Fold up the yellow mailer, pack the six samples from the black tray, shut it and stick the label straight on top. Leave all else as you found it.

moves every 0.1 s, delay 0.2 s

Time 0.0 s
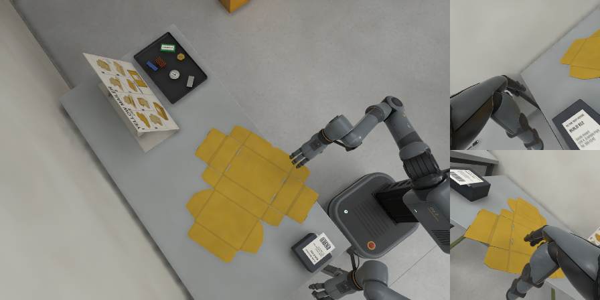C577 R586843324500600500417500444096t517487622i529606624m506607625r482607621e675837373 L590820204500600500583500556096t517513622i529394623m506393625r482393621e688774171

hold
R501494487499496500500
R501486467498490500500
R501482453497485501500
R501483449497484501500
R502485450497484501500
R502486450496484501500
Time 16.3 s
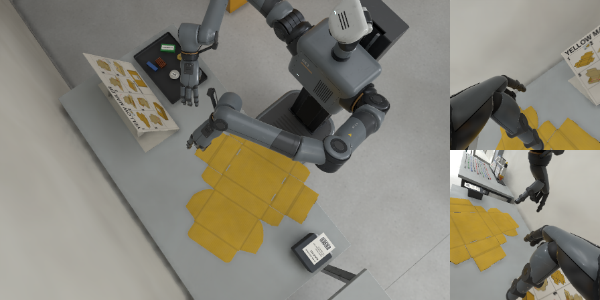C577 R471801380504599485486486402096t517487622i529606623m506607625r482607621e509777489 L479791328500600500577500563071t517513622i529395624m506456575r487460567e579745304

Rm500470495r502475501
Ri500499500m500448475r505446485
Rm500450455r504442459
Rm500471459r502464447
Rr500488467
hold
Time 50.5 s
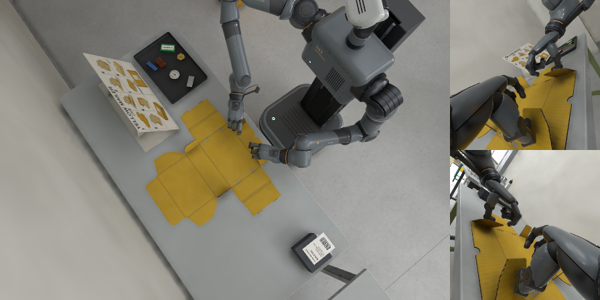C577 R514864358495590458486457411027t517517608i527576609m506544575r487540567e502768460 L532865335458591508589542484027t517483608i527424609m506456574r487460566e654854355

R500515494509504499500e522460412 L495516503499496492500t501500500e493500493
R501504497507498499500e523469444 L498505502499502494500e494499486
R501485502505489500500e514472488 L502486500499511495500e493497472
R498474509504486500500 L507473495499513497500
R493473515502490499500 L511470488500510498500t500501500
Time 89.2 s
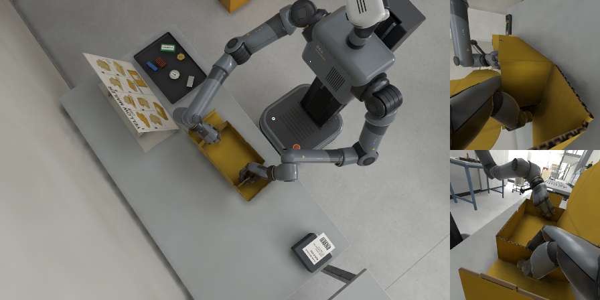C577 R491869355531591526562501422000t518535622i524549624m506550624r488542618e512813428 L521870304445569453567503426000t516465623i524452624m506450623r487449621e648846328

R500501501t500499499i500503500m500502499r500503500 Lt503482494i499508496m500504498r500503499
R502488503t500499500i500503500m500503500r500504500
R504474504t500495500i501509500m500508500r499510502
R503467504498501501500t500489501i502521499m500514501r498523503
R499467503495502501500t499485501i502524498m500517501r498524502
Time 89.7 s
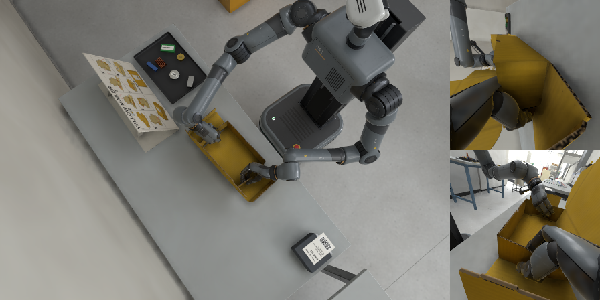C577 R492865356531592526562501422004t518531623i524550625m506553624r488545618e511813432 L523870304444566451568503426000t515466623i523453624m506450623r487449621e650847329

R492468502491504502500t499491501i501516500r499514501 L501509500
R487469500488505503500t499498500i500505501r499509500
R486470499487505504500t500503500
R487473499487505503500m500501500e497497518
R491483499492503502500
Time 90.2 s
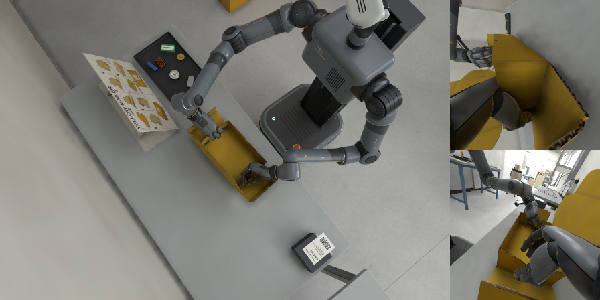C577 R488847357527596510557492419036t517519624i526573625m506571625r485571621e509812444 L523870304444566451568503426000t515466623i523453624m506450623r487449621e650847329

hold
hold
hold
hold
hold
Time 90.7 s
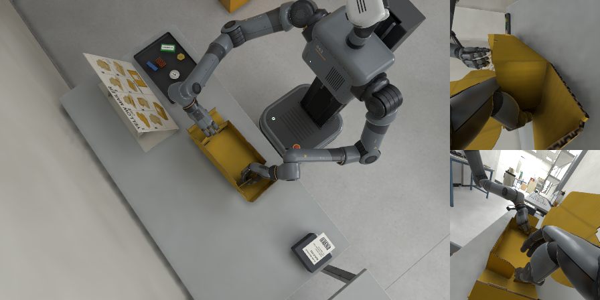C577 R485841357525597499555485418034t517522624i526572625m506572625r485573621e508811447 L523870304444566451568503426000t515466623i523453624m506450623r487449621e650847329

R487498511492501499500
R475494523484502498500
R469493529481502498500
R470495528482502498500
R473499525483501497500
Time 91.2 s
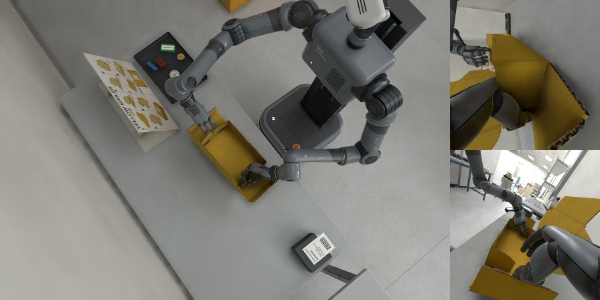C577 R479839363526595484553472420034t517522624i526572625m506572625r485573621e509813454 L523870304444566451568503426000t515466623i523453624m506450623r487449621e650847329

R476505521484501497500
R483518514487501497500
R490531508490501496500
R496540503492500495500
R498543500493500495500
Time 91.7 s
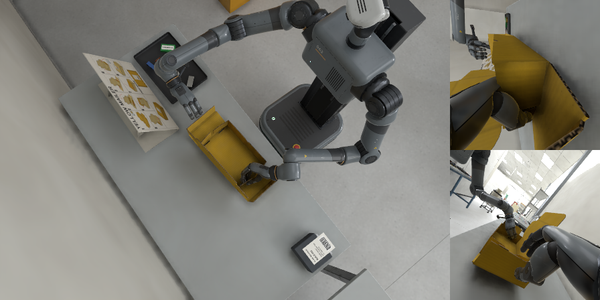C577 R467843374531585456549447431034t517522624i526572625m506572625r485573621e512817455 L523870304444566451568503426000t515466623i523453624m506450623r487449621e650847329

R498542499494500495500 Lt504481493m500503499
R497539500494500496500
R499529500496500497500
R501514499
hold
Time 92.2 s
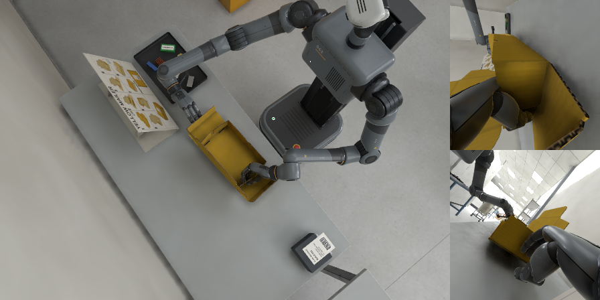C577 R467864374538574445543433440034t517522624i526572625m506572625r485573621e511816441 L523870304444566451568503426000t516466623i523453624m506450623r487449621e650847329

R499501500
hold
hold
Ri501514500m500512500r499514501
Ri501513501m500516502r499516501
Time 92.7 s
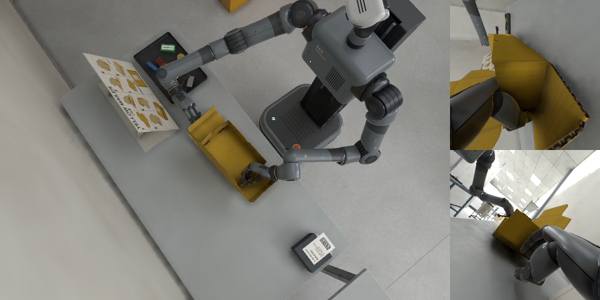C577 R467866374539574445543433440034t517522624i526572625m506572625r485573621e511815441 L523870304444566451568503426000t516466623i523453624m506450624r487449621e650847329

Ri502516500m500516502r499516500
Ri502516499m500516501r499516499
Ri502516498m500517499r499516498
Ri502516497m500517498r498516497
R500501498i502516496m500517497r498516495 L502509499
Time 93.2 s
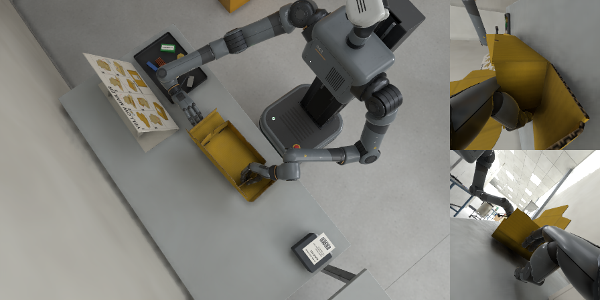C577 R467866374539574445543433440056t517522624i528593625m506595627r483596621e511815441 L523870304444566451568503426000t515466623i523453624m506450624r487449621e650847329

Ri502516495m500517496r498516494
Ri502515493m500516495r498515493
Ri502514493m500516494r499511495
Ri501512493m500516493r499508497 L501509500
Ri501512492m500515492r499505498
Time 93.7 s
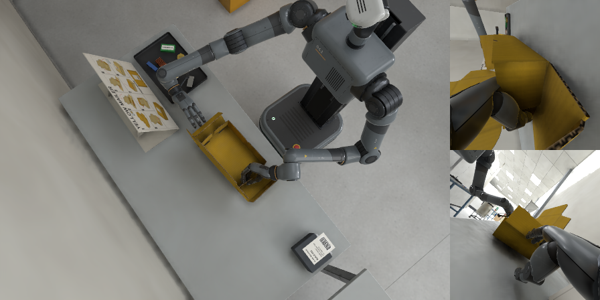C577 R467866374539574445543433440082t517522624i530619617m506621622r480622613e511815440 L523870304443566451568503426000t516466623i523453624m506450624r487449621e650847329

Rm500515490r499505497
Rm500514489r499506497
Rm500511492 Lt504480493i499507497r500499500
Ri500502498m500504498r500502499 Lr500501500
Rm500497504
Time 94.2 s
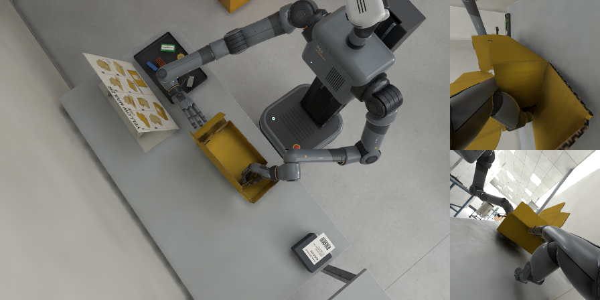C577 R467866373539574445543433440096t517522624i532631609m506644608r479633608e511815440 L523871303443566451568503426000t516467623i524453624m506451623r487451620e650847329

Ri500502498m500492508
Ri500503497
hold
hold
R500498499 L499508501497500499500
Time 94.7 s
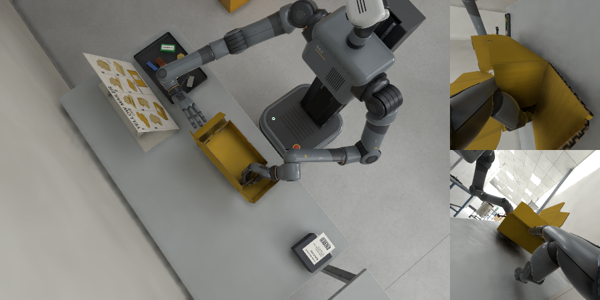C577 R467866374539574445543433440096t517522624i532630609m506640614r479633608e511815440 L523871304443566451568503426000t516467623i524453624m506451623r487451621e650847329

R500495499 L499508501495500497500
R500493500 L498508502494500496500
R500493500 L498507503494500496500
R500496500
L499507500498500499500
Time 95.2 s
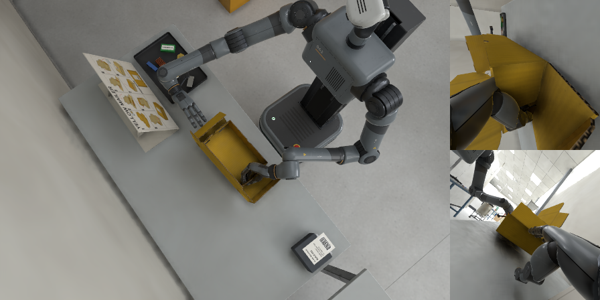C577 R467863374539574446543433439096t517522624i532630609m506638615r479633608e512818444 L523871304447566447567495426000t517467623i524452624m506452623r487451620e648847329

Lm500501500r500502499
hold
R499501498 L501507498
R499501498
R504501494 L501507499
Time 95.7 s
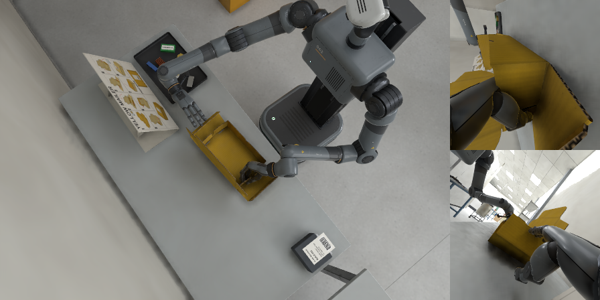C577 R467863374539574445543433439096t517522624i532630609m506639615r479633608e512818444 L522871304448566445568492427000t516466623i524452624m506451624r487451620e647847330

R511502486
R514502482
R513501483
R512501486
R511501487
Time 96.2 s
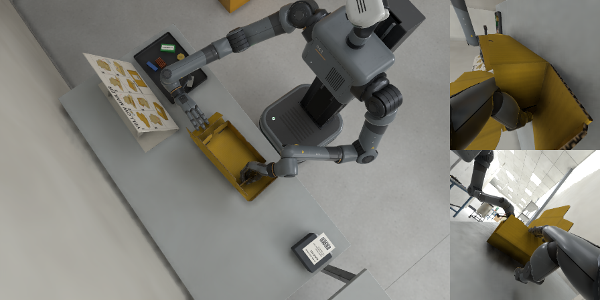C577 R471863368539574445543433439096t517522624i532630609m506639615r479633608e515823446 L522871304448566445568492427000t516466623i524452624m506451624r487451620e648847330

R511497487i501504496
R512491486i501506495
R512486486i501505496
R513483485499499500500i500502498
R513484484499498500500i500498502
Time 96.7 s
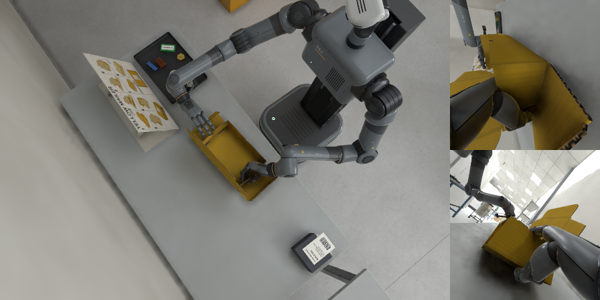C577 R478860361539575446543433439096t517521624i532633607m506639615r479633608e518827448 L522871304448566445568492427000t516466623i524452624m506451624r487451620e648847330

R514488483500497500500e498500497 L500507500
R513492483500496499500t500501500
R511496486500496499500
R508499489500497500500
R504501494
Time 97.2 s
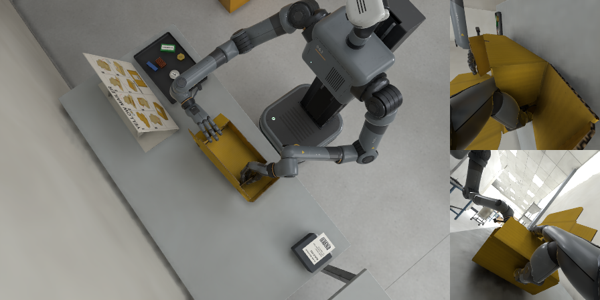C577 R485853353541574447546433442096t517519624i532632608m506639615r479633608e518827446 L522871304448566445567493427000t516466623i524452624m506451624r487452620e648847329

hold
R500501499
hold
Ri499489508m500489506r501487508
Rm500484509r502486509 Lt502480493m500502499
Ri498486509m500484509r502485509
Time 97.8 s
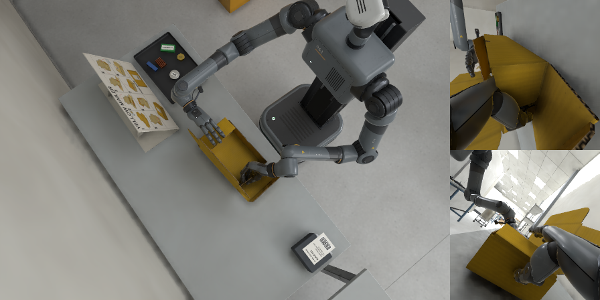C577 R487853352542575448547433442096t517518624i532630610m506636617r480630610e518827446 L522871304448566445567493427000t516466623i524452624m506451624r487452620e648847329

Ri498485508m500483507r502484507
Ri498485507m500483506r502484506
Ri498484506m500483505r502484505
Ri498484504m500483503r502484503
Ri498484503m500483502r502483502
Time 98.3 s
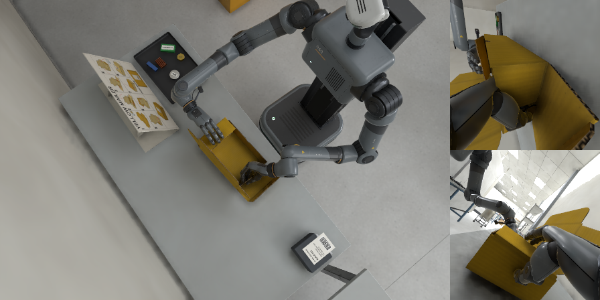C577 R487853352542574448547433442072t517518624i529605623m506608629r482603623e518827446 L522871304448566446567493427000t516466623i524452624m506451624r487452620e648847329

Ri498484502m500483501r502483501
Ri498484501m500483500r501484500
Ri498484500m500483499r501486499
Ri499487499m500483498r501489498
Ri499490498m500483496r501493498
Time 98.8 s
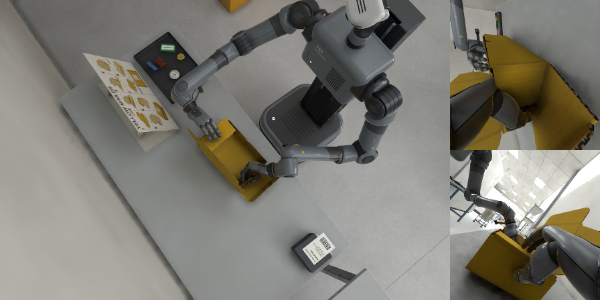C577 R487853352542574448547433443046t517518624i526579627m506582630r485577624e518827446 L522871304448566445567493427000t516466623i524452624m506451624r487452620e648847329

Ri499490498m500484496r500495498
R501501497504500503500
R503502496509500507500
R503502495511500510500
R504503495511500510500i500503500m500508498
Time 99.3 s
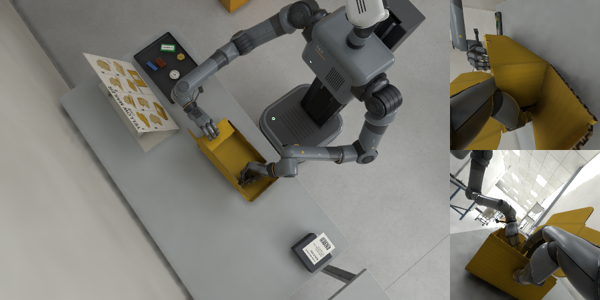C577 R487854351538580453551440438033t517515624i525565625m506565627r485569622e518827446 L522871304448566445567492427000t516466623i524452624m506451624r487452620e648847329

R503503495511500511500m500508498
R503503495511500512500m500508498
R503504496510501514500i500502500m500502498
R502505496508501514500m500497500
R502505496506501514500
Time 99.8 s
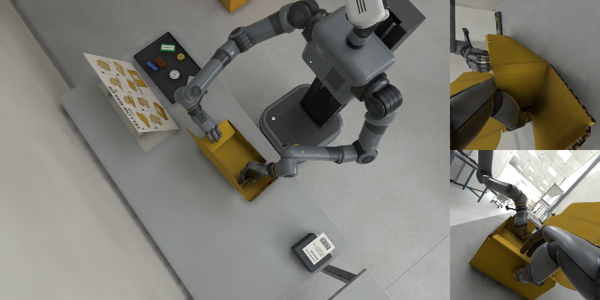C577 R488856350518594470561466428036t517518624i525568625m506573624r485569621e516824449 L522871304448566445567492427000t516466623i524452624m506451624r487452620e647847329

R501505496504501514500
R501507496502502515500
R500508497501502515500
R500505498501501510500
hold
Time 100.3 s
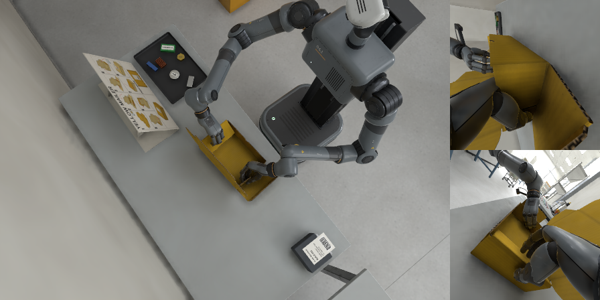C577 R488858349491597477565488425034t517519624i526570625m506569625r485569621e516825453 L522871305448566445568492427000t516466623i524452624m506451624r487451620e647847330

R499501498500500501500
hold
R499502499i500498500m500499500
R498507496503500501500t500501500i500499500
R496513493505501502500t500499500i500501500m500501500
R495517492506501502500i500501500r500501500
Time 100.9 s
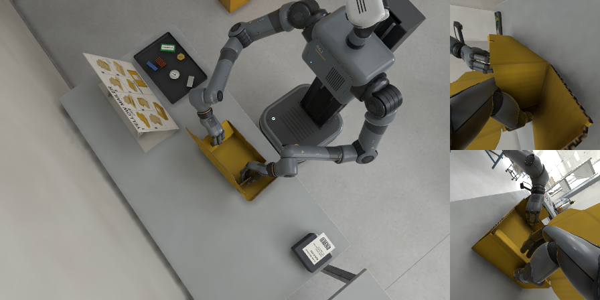C577 R487859349487597477565491424033t517519624i526569625m506569625r485569621e516825453 L522871305448566445568492427000t516466623i524452624m506451624r487451620e647847330

R494518493506501501500
R493517494503501501500
R493518495t500501500
R495512497t500502500
R497506499m500499500
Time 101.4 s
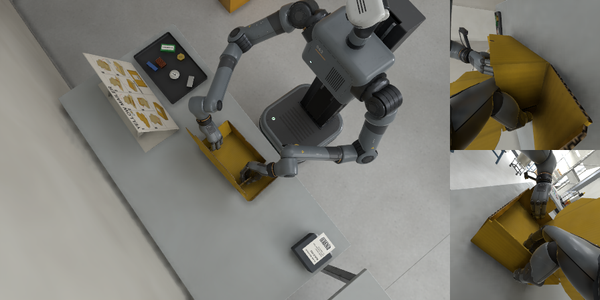C577 R485868345485598486564499423036t517518624i526571625m506570625r485570622e516824446 L522871304448566445568492427000t516466623i524452624m506451624r487451620e647847330

Rt500501500i500498500m500498500
Rr500499500
Rt500506499i500497499r500497499
Rt501521495i499490497m500494498r500495499
Rt503535489i499482495m500490497r500495498
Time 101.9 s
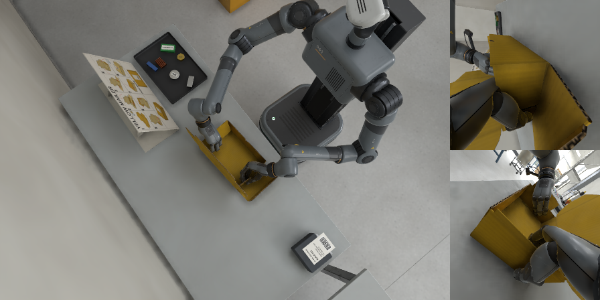C577 R484869345484598485564499423035t517519624i526571625m506571625r485569622e516825446 L522871304448566445568492427000t516466623i524452624m506451624r487451620e647847330

R499501500t504539484i498479493m500488495r500494498
Rt505535486i498480493m500488496r500494498
Rt505530487i498480493m500489496r500494499
L501507499
Rt505527488i498482493m500490497r500495499 L501507499
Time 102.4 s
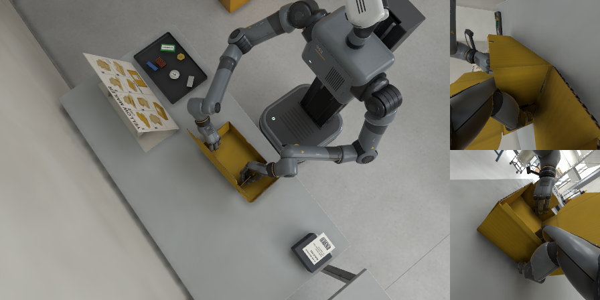C577 R483870346484598486564499423012t516535621i525563623m506564623r486565620e516825446 L522871304448566445568492427000t516466623i524451624m506451624r487452620e647847329

R501499498r500494499
hold
R501499498
R501499498i499484494r500494498
R501499498
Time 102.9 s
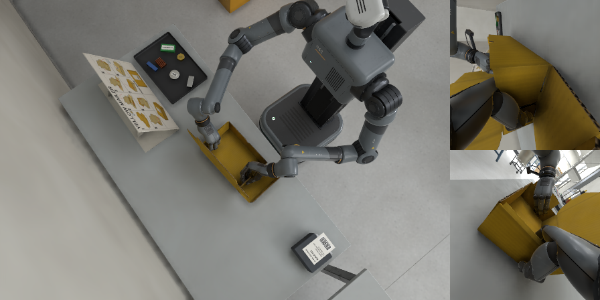C577 R483870346484598486564499423008t516536621i525560623m506561623r486562620e516825446 L522871304448566445567492427000t516466623i524451624m506451624r487452620e648847329

R501499498t506528487i499482493m500490496r500494498
R500499499 L500507500
hold
hold
R501499499496500505500
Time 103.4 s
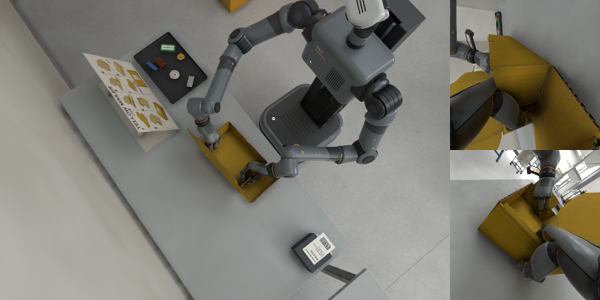C577 R483870346484598486564499423006t516537621i525559623m506560623r486561620e516825446 L522871304448566445567492427000t516466623i524451624m506451624r487452620e648847329

R501498499491500510500t505521492i499487495m500493497
R502498500488500513500t505516495i499491497m500495498e508509526
R501498500488500513500t504512497i500493498m500496499r500496499
R501499500488500512500t504510497i500495498m500497499r500497499
R500499500487501511500t503509497
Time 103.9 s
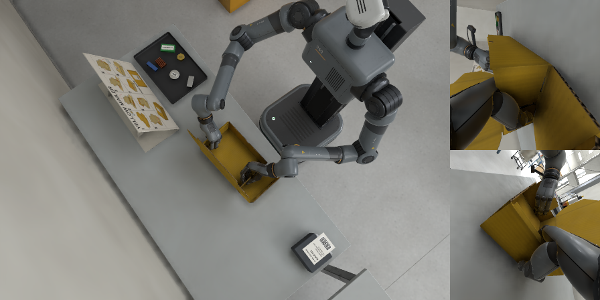C577 R483869346470592474564499423007t517536622i525559623m506560623r486560620e519828456 L522871304448566445567493427000t516466623i524451624m506451624r487452620e648847329

R500498501487501510500t502508498i500496499m500498499
R500498501486501509500t501507498i500497499
R500498501485501509500t499509498i500496499m500497499r500498499
R500499501486500509500
R500499500491500506500
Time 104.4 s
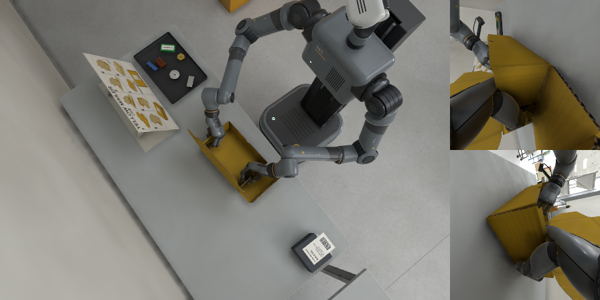C577 R483868346454576454563492423010t519533623i525559623m506560623r486560620e527834466 L522871304448566445567493427000t516466623i524451624m506451624r487452620e648847329

Rr500499500
hold
Rt499509497
Rm500498500
R499503500497499499500
R499504501495500497500
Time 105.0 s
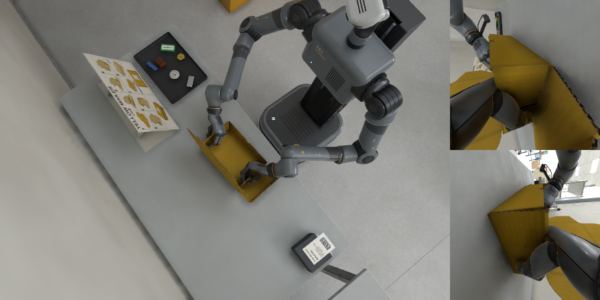C577 R483866346449569448564489424009t518533623i525558623m506559624r486560620e529835468 L522871304448566445567492427000t516466623i524451624m506451624r487452620e648847329

R499508501496500498500
R499512501t499510497i500498500r500498499
R499516501
R498520501t501511497i500497499r500499500
R498520501r500500501
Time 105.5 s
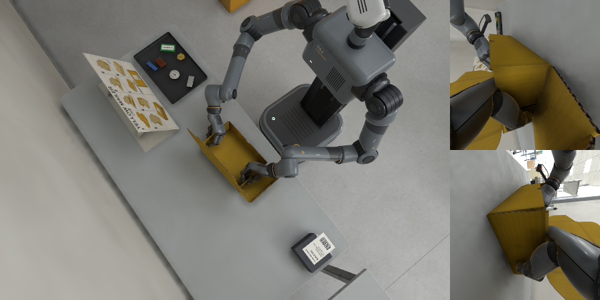C577 R483867346451568446562484423009t517533623i524557624m506559624r486560620e529835468 L523871304448566445567492427000t516466623i524451624m506451624r487452620e647847329

R498520501498498501500t501511497
Rr500499500
R497503499500500500500r500498499 L497502499500500500500
hold
Rt502510497i500497499m500497499
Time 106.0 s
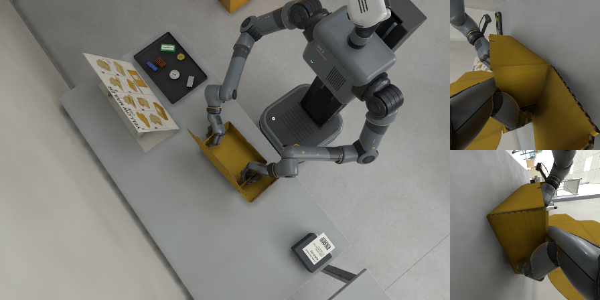C577 R483867346452571449561485422008t516534623i524557623m506559624r486562621e529835467 L523871304448566446567493427000t516466623i524451624m506451624r487452620e647847329

hold
hold
L500503500
Rt501511497
R501503500500499502500t503522492i499491497m500494498r500497499
R501503499501499503500t505534484i499484493m500490496r500495498
